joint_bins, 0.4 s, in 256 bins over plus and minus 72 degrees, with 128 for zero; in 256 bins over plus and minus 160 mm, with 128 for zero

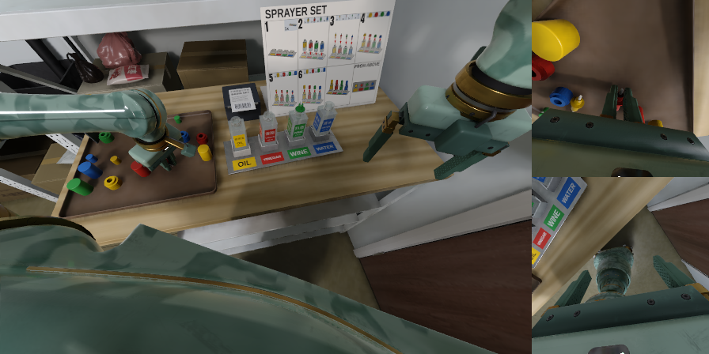R joints 120 43 -95 122 -107 109 -137, 398 -156 201, -1 0 -100, 0 -100 0, 110. L joints 86 81 -95 136 100 -108 -9, 344 377 30, 4 23 -97, -98 19 1, 12. Torso joints 279. Base. Head 18 60. Camera 154 21 457, 48 15 -87, 31 -95 0

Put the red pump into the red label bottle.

128 128 128 128 128 128 128 255 145 131 142 130 168 113 132 0 128 128 128 128 128 128
